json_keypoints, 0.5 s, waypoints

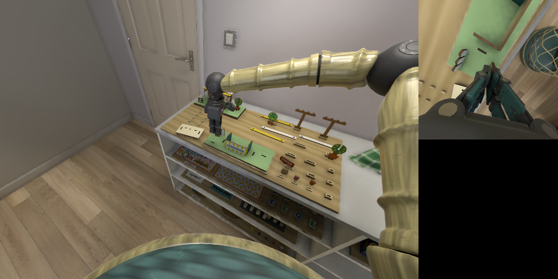R 719 72 127, 0 0 -100, -98 18 0, 5. Base. Head 9 44. Camera 132 12 629, 71 11 -70, 15 -99 0
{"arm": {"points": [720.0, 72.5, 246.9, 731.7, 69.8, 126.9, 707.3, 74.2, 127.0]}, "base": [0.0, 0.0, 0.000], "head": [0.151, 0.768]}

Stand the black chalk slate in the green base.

{"arm": {"points": [729.4, 95.6, 216.0, 739.0, 91.6, 96.0, 720.4, 98.9, 95.9]}, "head": [0.153, 0.768]}
